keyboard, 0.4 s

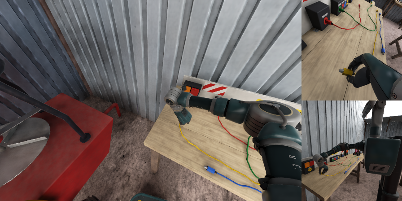R 188 562 395, -6 95 32, 81 23 -53, 13, tips 15 32 124, 24 61 125, 6 60 124, -10 43 56, -22 41 51. Base. Camera 622, 0 71 70, 100 0 0

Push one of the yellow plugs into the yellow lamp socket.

> d4 f12 w19 e4 j1 x13 thumb -1 -7 4 index 0 3 1 middle 0 4 2
